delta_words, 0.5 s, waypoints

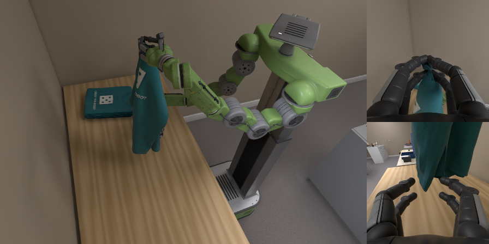R -78 1116 896, 9 18 -98, -100 0 -9, 50, tips 18 -33 146, 18 33 147, -18 33 146, -18 -33 146. L -102 491 827, -54 9 84, 84 0 54, 0, tips 18 3 146, 18 -6 148, -18 -5 146, -18 12 148. Base. Camera 2100, 6 74 67, 100 -8 0

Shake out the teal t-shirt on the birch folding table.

R right 8 down 1 near 40 tipaway 0 open 1t500500500i500500500m500500500r500500500 L right 0t500475484i500540471m500536475r500459473 B500500500
